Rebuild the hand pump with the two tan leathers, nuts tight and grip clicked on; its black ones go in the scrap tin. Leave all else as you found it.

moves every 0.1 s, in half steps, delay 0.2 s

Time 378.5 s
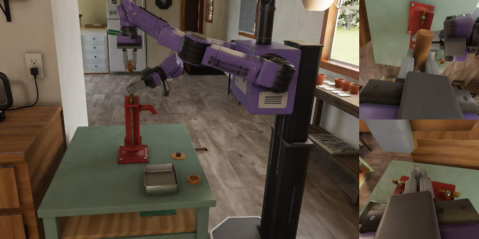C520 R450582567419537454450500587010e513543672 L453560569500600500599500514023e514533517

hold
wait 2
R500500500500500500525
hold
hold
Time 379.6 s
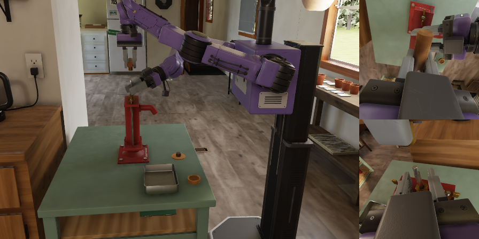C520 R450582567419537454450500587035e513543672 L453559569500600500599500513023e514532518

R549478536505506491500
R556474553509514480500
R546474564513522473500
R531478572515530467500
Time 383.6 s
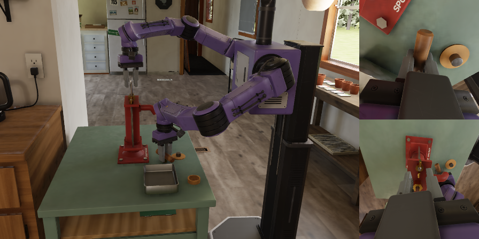C520 R451581582500600500592500540029e511524641 L488652553501600500579499561023e526581480

hold
R500508500 L500500500500500500523
R500520500
R500534500
R499538502
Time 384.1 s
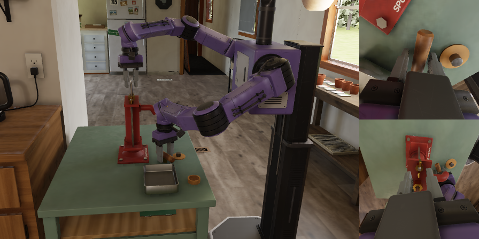C520 R451582582500600500592500540029e511524641 L488652553501600500579499561046e526581480

R499532502 L500488500
R500520500 L500462500
R502510501500500500472 L499432497e494466487
L498406493500504500500e496458480
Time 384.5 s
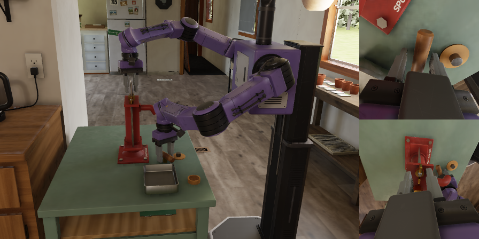C520 R451587582500600500592500540029e510526642 L488651553501600500579499561046e526580480

L494388481500508500500e498448474
L489378469500512500500e502442469
L485374457500518500500e509438461
L482374447500522500500e514436458
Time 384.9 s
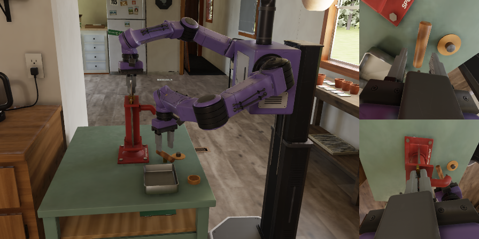C520 R451588582500600500592500540007e510526642 L488637551501600500580499560046e525574477

R500502500500480500500 L480378440500524500500e518438460
R500502500500446500500e494518506 L480380436500524500500e521440463
R500502500500412500500 L482392441498524499482e519448468
R500502500500392500500 L485410451498520499500e517456474
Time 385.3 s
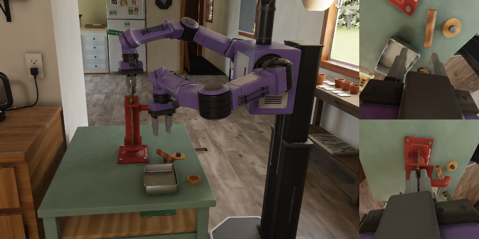C520 R451588582500600500590500544007e510526642 L485617543500600501587500550046e527564471

R500502500500384500500 L488438466498514499500e512470483
R500502500500382500500 L492464480500508500500e508482490
R500502500500382500500 L497484490e503496497
R501502498500380500500
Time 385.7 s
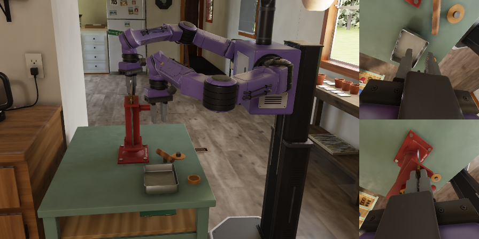C520 R451588582500600500553500585008e509530643 L483603536500600500591500541028e530557467

R503502499500400500500e492528506
R504502499500434500500 L502500501
hold
hold
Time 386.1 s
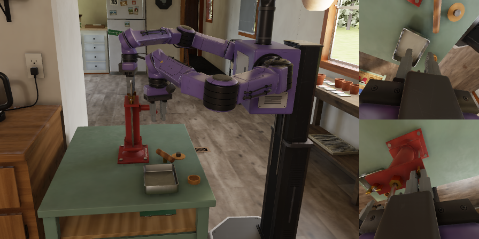C520 R451588582499600500496500600008e507534645 L482602535500600500592500540028e531557466

hold
hold
hold
hold
hold
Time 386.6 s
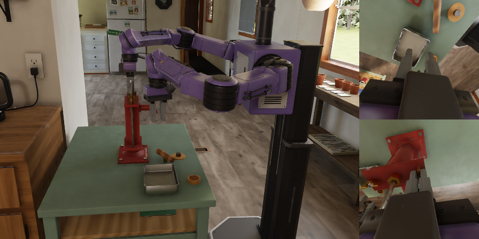C520 R451588582499600500488500599007e507536645 L482602535500600500592500540028e531557466

L504498501
hold
hold
hold
R502498501500500500500
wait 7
R502500501500500500533
hold
hold
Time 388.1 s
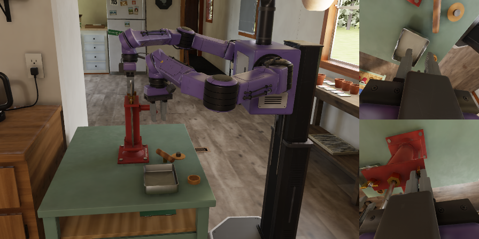C520 R451588582499600500488500599007e507536645 L483602535500600500592500540028e531557466

hold
hold
R518498510501498498500
R546498526
R552498545
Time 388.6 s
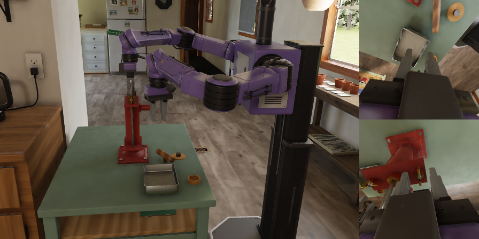C520 R451588582499600500488500599040e507536645 L483602535500600500592500540028e531557466

R537500559e517494573 L501498503
R499500559e509506547
R457500547e499516510
R426500524
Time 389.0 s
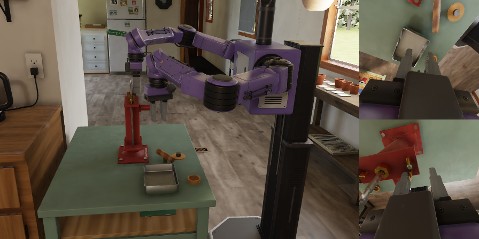C520 R457588588499600500487500599041e509534654 L483602535500600500592500540028e531557466

R413500496
R426500469
R457502445
R503500442
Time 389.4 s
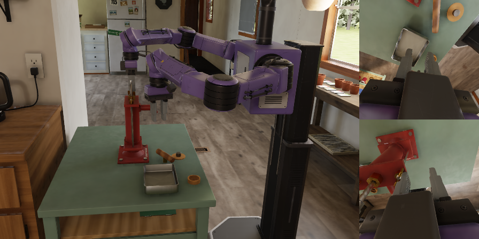C520 R449588593500600500487500599040e508536652 L483602535500600500592500540028e531557466

R546498450e502492501
R574498474e508486545
R587498504e515482575
R573498533e518484582
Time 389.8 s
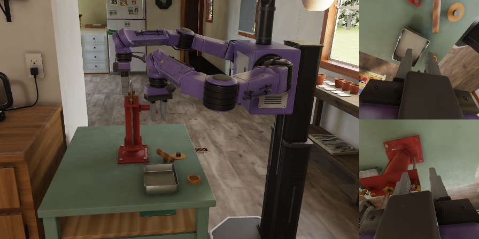C520 R446588585500600501487500599040e507536642 L483602535500600500592500540028e531557466

R545498553e519492576
R500498557
R456500548
R428500526
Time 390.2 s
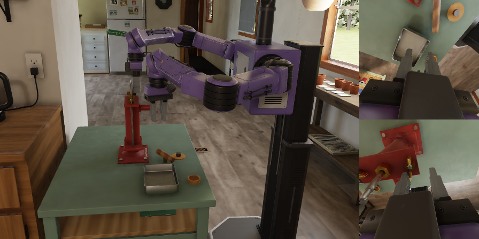C520 R457588587499600500487500599041e509534654 L483602535500600500592500540028e531557466

R412500498
R426500469e482520411
R457502445e486518417
R503500442
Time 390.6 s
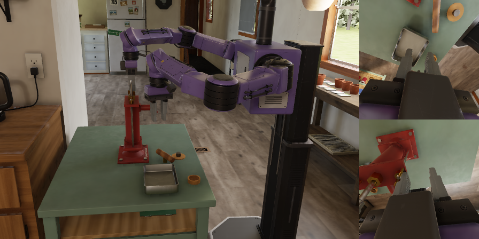C520 R449587593500600500487500599040e508535651 L483602535500600500592500540028e531557466

R546498452
R574498476
R587498504e515480575
R573500533
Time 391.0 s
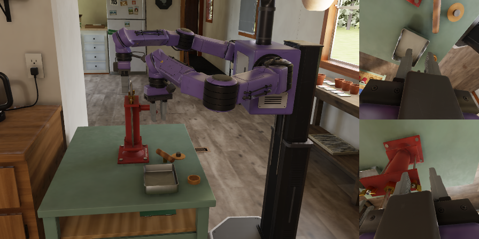C520 R446588585500600501487499599040e507537642 L483602535500600500592500540028e531557466

R545498553
R500498557
R456500548
R426500526
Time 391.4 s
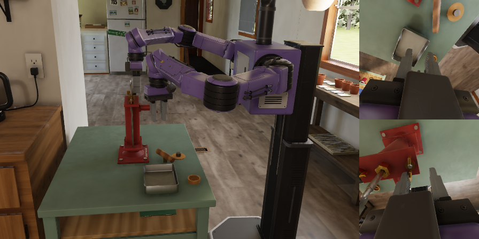C520 R457587587499600500487500599041e509534654 L483602535500600500592500540028e531557466

R412500498e480524428
R426500469
R457502445
R502500444
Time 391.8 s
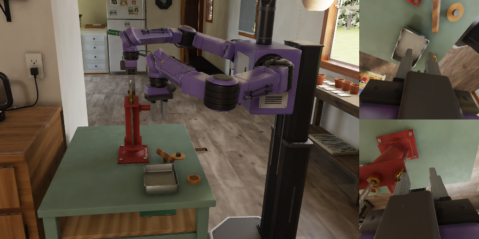C520 R449587593500600500487500599040e508535651 L483602535500600500592500540028e531557466

R546498459
R558498473
R545496479e504490520
R522496484
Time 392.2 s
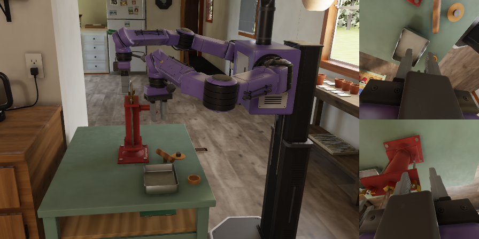C520 R446587585500600501487499599040e507536642 L483602535500600500592500540028e531557466

R508498488
hold
hold
hold
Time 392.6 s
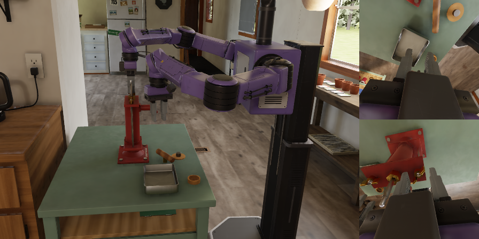C520 R451587582500600500487500599040e507535645 L483602535500600500592500540028e531557466

hold
hold
R500500500500500500476
R499500502500500500460
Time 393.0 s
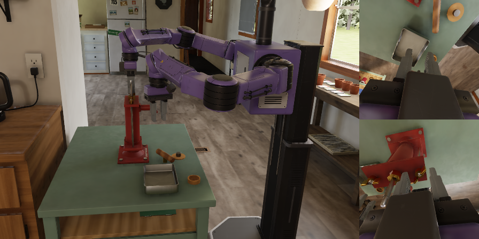C520 R451587582500600500487500599040e507535645 L483602535500600500592500540028e531557466

hold
hold
hold
R500498500
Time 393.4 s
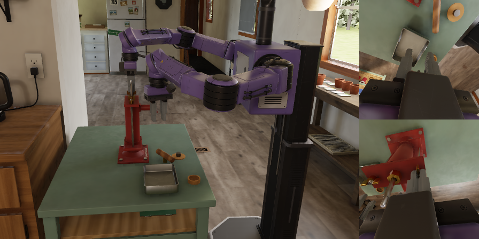C520 R451587582500600500487500599004e507535645 L483602535500600500592500540028e531557466

R500484500
R500470500
R500460500
R502460501
R500470500
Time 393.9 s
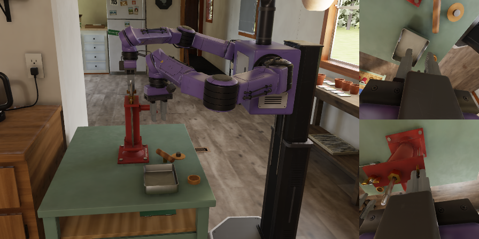C520 R451585582500600500487500599004e507534644 L483602535500600500592500540028e531557466

hold
R500494500
hold
hold
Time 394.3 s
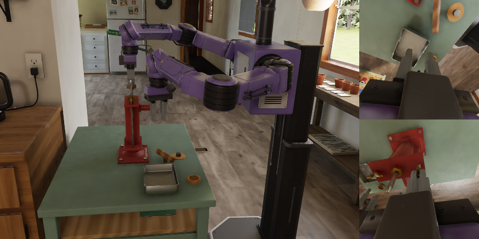C520 R451580582500600500487500599004e508531644 L483602535500600500592500540028e531557466

R523498514e505498534 L487480508
R547500531e512494565 L473460518
R574512550e520496598 L453434533
R591532561500502500500 L439416543
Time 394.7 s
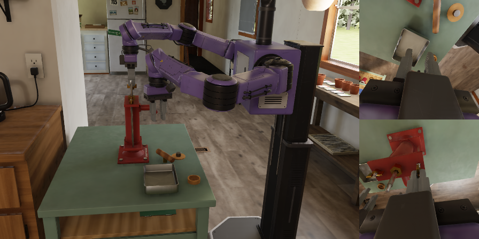C520 R453580583500600500487500599004e508531644 L482601535500600501592500540028e530556467

R595564557 L427408553
R587594549e521530587 L419412557
R573616533e513546568 L412430565e451462602
R562628523e506556551 L411454569e452476610
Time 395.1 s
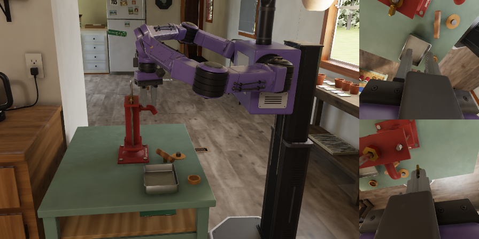C520 R466586592498600500488500599004e512531660 L472588542500600500592500540028e524550475

R554634516e502560537 L421480566e461492603
R550638515e501562528 L439496555e472500583
R545638509e498564518 L462504536
R544638502e496566507
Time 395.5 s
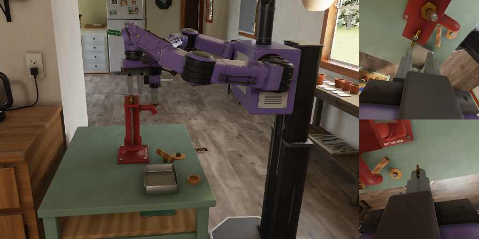C520 R475606596499600500488500599004e513539670 L459581552501600500592499540028e516544491

R539638492e490568492
R531638483e489568483 Le500500500
R522630474e484566467
R513620468499498502500e484562461
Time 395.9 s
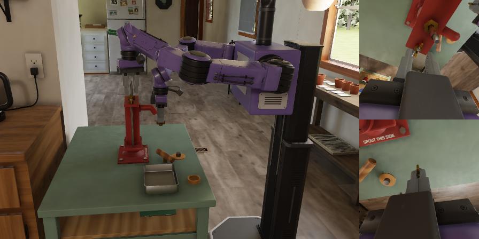C520 R482628596500600501488499599004e512549671 L455581555500600500592500540028e514545498

R507596473e488552466
R503572480e493540477
R501542490
R499520496
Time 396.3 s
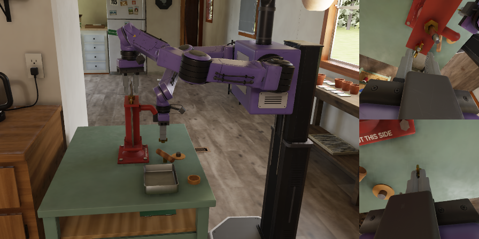C520 R484647592499600501487499599004e510559666 L455581555500600500592500540028e514545498

hold
hold
hold
hold
R500500500 L498500499
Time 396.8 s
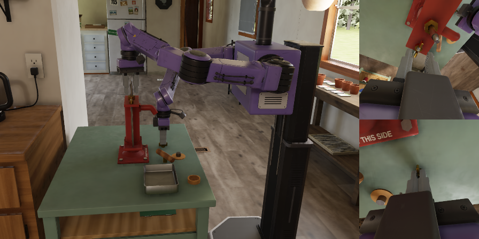C520 R484651591499600500487500599004e509562664 L455581555500600500592500540028e514545498

L496500499
hold
hold
hold
hold
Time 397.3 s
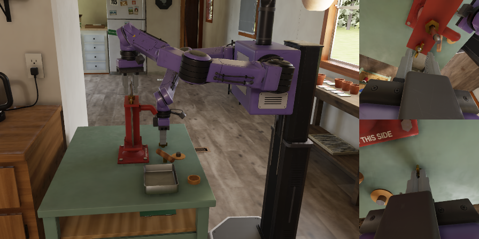C520 R484651591499600500487500599004e509562664 L455581555500600500592500540028e514545498

R498500499502500488500 L500514500
R498500499501500477500 L502528501
R496502499503500473500 L501540498
R498506499501500477500 L501540498
R499508497 L500530500
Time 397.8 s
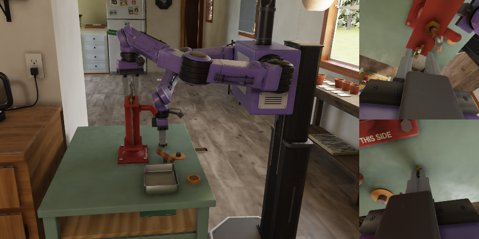C520 R484650591506600501487500599004e509562663 L455584555500600500592500540028e514546498

hold
hold
hold
hold
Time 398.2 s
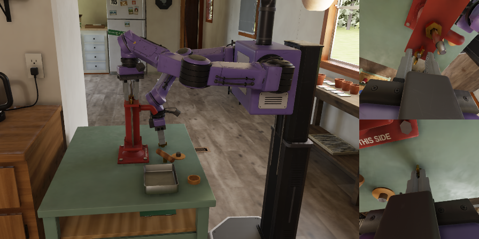C520 R484650591513599502487500599004e508563660 L455588555500600500592500540028e514548497

L498502499500500500472
hold
hold
hold
hold
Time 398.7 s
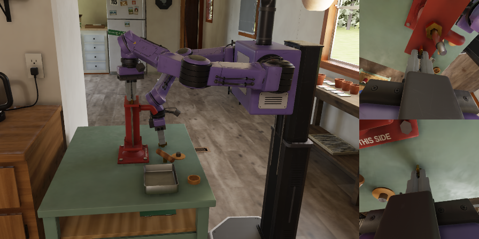C520 R484650591513599502487500599004e508563660 L455588555500600500592500540007e514548497

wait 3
L500500500500480500500e501500498
L500500500500446500500
L500500500500414500500e503478497
L500500500501392498500
L500500500501384498500e504470499
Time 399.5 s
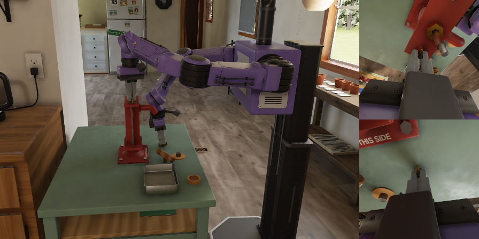C520 R484650591514599502487500599004e508563660 L455588555499600500588501548007e514548497

L500500500501382498500
L501500498501382498500e504472499
L503500499501382498500
L503500499501400498500
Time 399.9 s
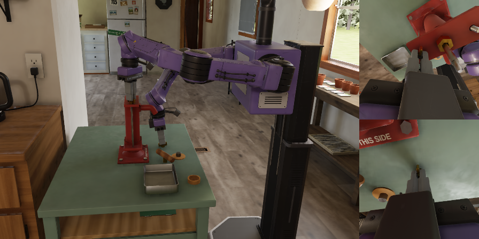C520 R484650591514599502487500599004e508563660 L455588555499600500546500589007e514543497

L504500499501434498500
hold
hold
hold
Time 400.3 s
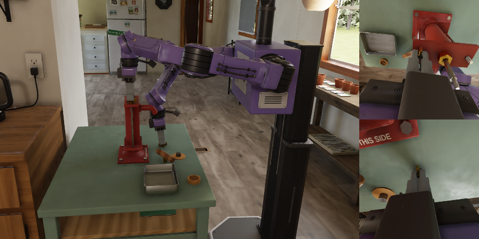C520 R484650591514599502487500599004e508563660 L454588555499600500492500600007e515538497

hold
hold
R500500500500500500500 L500500500500500500500
hold
hold
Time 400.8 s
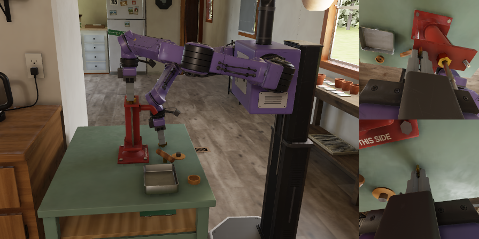C520 R484650591514599502487500599004e508563660 L454588555499600500487500599007e515538497

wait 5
R500500500500500500520 L500500500500500500533
hold
hold
hold
hold
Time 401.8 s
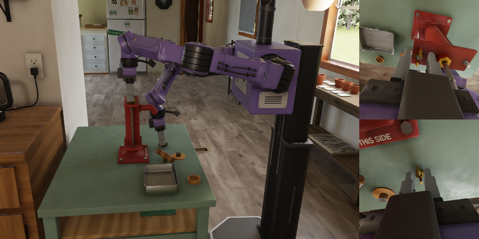C520 R484650591514599502487500599024e508563660 L454588555499600500487500599040e515538497

hold
R500496500 L495500496
R495480503500500506500 L474500483501500498500
R489464507497500514500 L457500464
R480450516495500526500 L463500447
R470442526495500534520e517462550 L486500440
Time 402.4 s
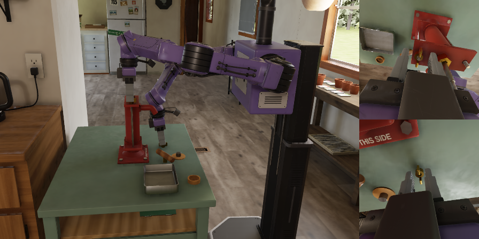C520 R483650591513599502487500599024e508562660 L453588555499600500487500599040e515538498

R462440531497500541500e522464558 L529498446e516500440
R455440533495502545500 L560498461e528494425
R451442532495502547500 L582498490e526492435
R448442529495502547500 L583498518e520488458
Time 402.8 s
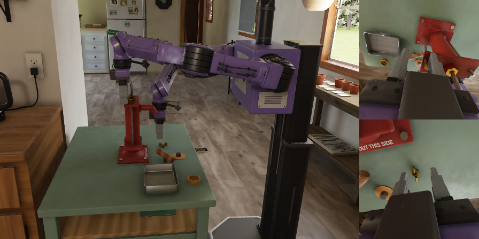C520 R479641595497600499487500599044e510556667 L450588547500600501487499599041e516538494

R446442528495500547500 L561498544e504490495
R444444529495500547500 L525498557e491492527
R442446527495500545500 L477500556e476502557
R440446526495502545500 L440500539e472510571
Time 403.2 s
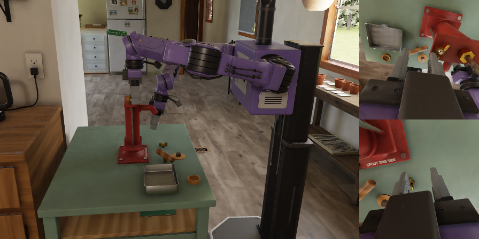C520 R471632599472596497488500599044e514552676 L461588547499600500487499599040e520537486

R441444524495502547500 L420500511
R441446524495502547500 L417500482
R446448522496500543500 L441502455500500500500
R452454517495500539500 L478500442
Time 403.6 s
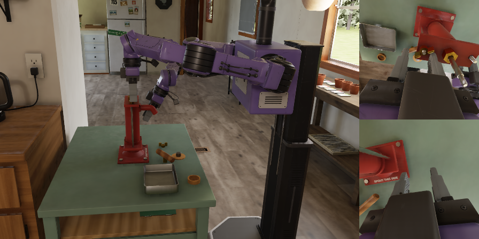C520 R462623603449586494488500599044e518551681 L456588554500600500487500599040e516538495

R469466511497500527500 L525500445e518500441
L560498459e526498424
R495492503 L582498490
L583498518
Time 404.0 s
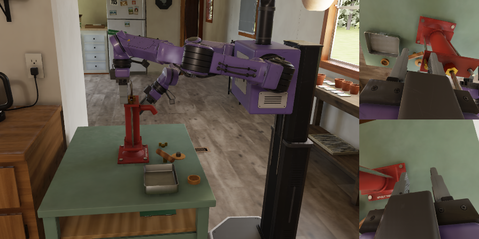C520 R454616606432573492489500599044e521551685 L450588547500600500487500599041e516538495

L559498545
L525498557
L477500556e479502554
L440500539e472512569
